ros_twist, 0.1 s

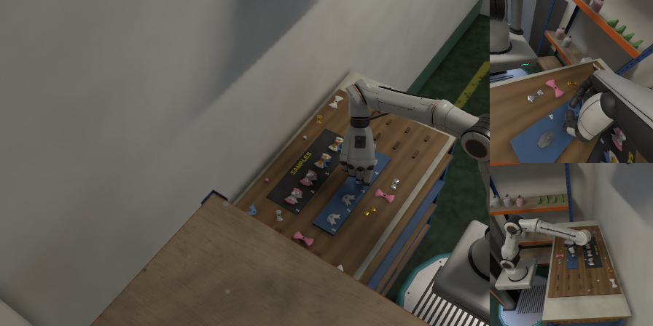R 526 44 877, -6 0 -100, -48 88 3, 0, tips 26 52 155, 26 81 157, 9 64 89, -15 61 79, -31 59 72. Base. Camera 72 996 2332, 45 -42 -79, -78 -62 -12

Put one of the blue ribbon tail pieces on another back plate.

twist: {linear: {x: 0.001, y: 0.006, z: -0.021}, angular: {x: 0.00, y: 0.00, z: 0.00}}
gripper: {position: 0.000}
thumb: {thumb_x: 0.000, thumb_y: 0.000, thumb_z: 0.000}
index: {index_x: 0.000, index_y: 0.000, index_z: 0.000}
middle: {middle_x: 0.000, middle_y: 0.000, middle_z: 0.000}
ring: {ring_x: 0.000, ring_y: 0.000, ring_z: 0.000}
little: {little_x: 0.000, little_y: 0.000, little_z: 0.000}
cmd_vel: {linear: {x: 0.000, y: 0.000}, angular: {z: 0.00}}
